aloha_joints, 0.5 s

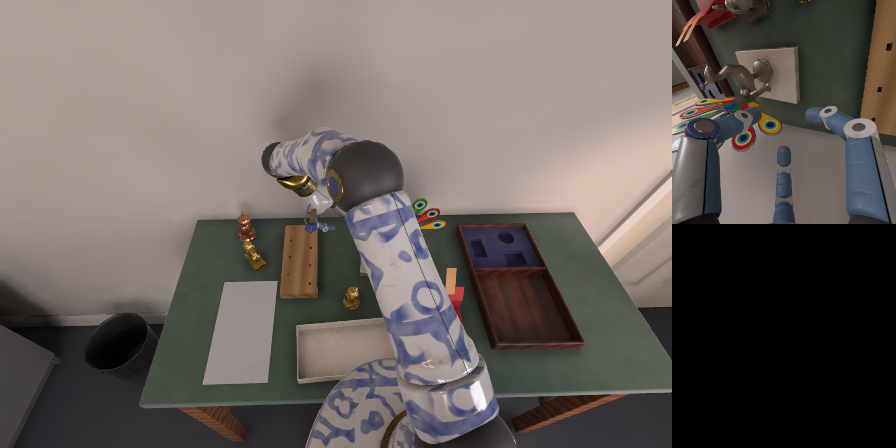R joints -19 53 11 74 -42 72 -1, 590 116 170, 7 -54 -84, 68 64 -35, 57, tips 0 -37 146, 31 18 146, -31 18 147. Torso joints 586. Base. Head -2 50. Camera 17 149 826, 64 -2 -76, -3 -100 0
[-0.339, 0.920, 0.200, 1.296, -0.739, 1.263, -0.012, 0.40, 0.000, -0.037, 0.146, 0.031, 0.018, 0.146, -0.031, 0.018, 0.147, 0.586, 0.000, 0.000, 0.000, -0.029, 0.870]

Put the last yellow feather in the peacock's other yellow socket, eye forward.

[-0.255, 0.481, 0.237, 1.917, -0.777, 0.769, 0.164, 0.63, 0.000, -0.053, 0.146, 0.046, 0.026, 0.146, -0.045, 0.027, 0.147, 0.586, 0.000, 0.000, -0.001, -0.029, 0.870]
